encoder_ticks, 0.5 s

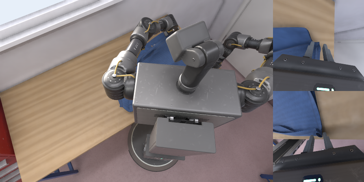R joints 85 44 -114 98 -61 13 -73, 436 -288 30, -26 24 -94, 55 -76 -34, 30. L joints 83 -9 -120 43 -38 -13 -1, 758 -17 76, 62 -12 -78, 36 -83 42, 30. Torso joints 765. Base. Camera -203 135 1021, 40 6 -91, 11 -99 -2
3011,2547,751,3168,1354,2191,1216,30,2997,1943,680,2540,1611,1900,2037,30,765,0,0,2048

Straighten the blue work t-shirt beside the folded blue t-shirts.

3045,2560,758,3199,1329,2183,1228,36,3026,1938,698,2546,1579,1913,2041,35,765,0,0,2048
